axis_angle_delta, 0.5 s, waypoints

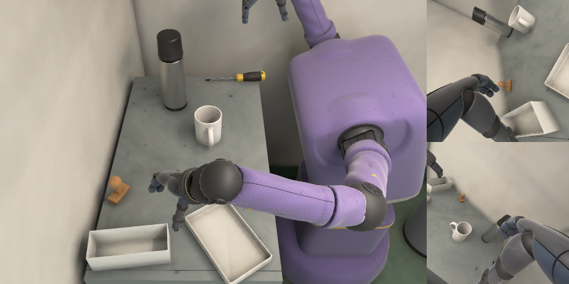R 414 17 343, 0 0 -100, 100 0 0, 83, tips 17 -11 104, 26 92 107, 7 92 107. L 641 475 168, 44 21 -87, -48 88 -3, 83, tips 17 11 104, 26 -92 107, 7 -92 107. Camera 538 890 814, 1 -68 -74, -100 -1 0

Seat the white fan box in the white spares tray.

right position: 0.0 0.0 0.0; rotation: 0.91 -0.40 0.14 0.1
left position: 4.5 1.8 -6.2; rotation: 0.38 -0.26 -0.89 21.2
